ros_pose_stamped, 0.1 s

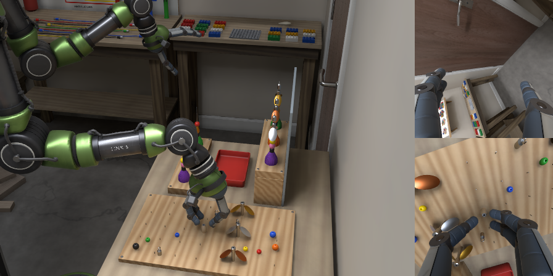R 462 -368 38, -5 5 -100, -69 72 7, 19, tips 0 -19 146, 12 18 146, -12 17 147. L 642 221 226, 83 0 -56, -56 0 -83, 126, tips 0 75 145, 12 -74 147, -12 -74 147. Base. Camera 126 -1176 826, 33 78 -53, 92 -40 -1
right_pose: {position: {x: 0.4615, y: -0.3676, z: 0.0378}, orientation: {x: 0.372, y: -0.928, z: -0.033, w: 0.012}}
right_gripper: {position: 0.0194}
right_thumb: {thumb_x: 0.0000, thumb_y: -0.0188, thumb_z: 0.1457}
right_index: {index_x: 0.0115, index_y: 0.0181, index_z: 0.1463}
right_middle: {middle_x: -0.0115, middle_y: 0.0174, middle_z: 0.1467}
left_pose: {position: {x: 0.6416, y: 0.2208, z: 0.2263}, orientation: {x: -0.625, y: 0.626, z: -0.331, w: 0.330}}
left_gripper: {position: 0.1261}
left_thumb: {thumb_x: 0.0000, thumb_y: 0.0752, thumb_z: 0.1454}
left_index: {index_x: 0.0115, index_y: -0.0741, index_z: 0.1465}
left_middle: {middle_x: -0.0115, middle_y: -0.0741, middle_z: 0.1465}
base: {forward: 0.0000, left: 0.0000, turn_left: 0.000}

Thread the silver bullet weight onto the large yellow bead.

right_pose: {position: {x: 0.4616, y: -0.3674, z: 0.0231}, orientation: {x: 0.372, y: -0.928, z: -0.033, w: 0.012}}
right_gripper: {position: 0.0200}
right_thumb: {thumb_x: 0.0000, thumb_y: -0.0198, thumb_z: 0.1459}
right_index: {index_x: 0.0115, index_y: 0.0182, index_z: 0.1462}
right_middle: {middle_x: -0.0115, middle_y: 0.0175, middle_z: 0.1467}
left_pose: {position: {x: 0.6416, y: 0.2207, z: 0.2263}, orientation: {x: -0.625, y: 0.626, z: -0.331, w: 0.330}}
base: {forward: 0.0000, left: 0.0001, turn_left: 0.000}
